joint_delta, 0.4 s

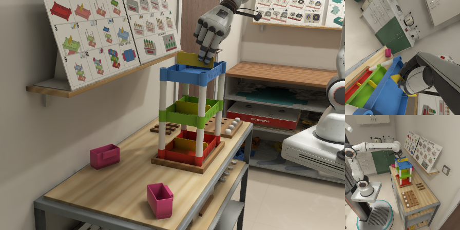R joints -25 -5 102 21 80 -133, 449 342 410, 33 20 -92, -44 90 4, 0, tips 21 54 176, 34 76 178, 9 75 178, -15 61 80, -31 59 72. Torso joints 520. Base. Camera -497 1471 667, 66 -68 -31, -71 -71 3

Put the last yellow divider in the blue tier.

R500504502500499499501t501509498i499496499m499495498r500500500l501500500 B500500500
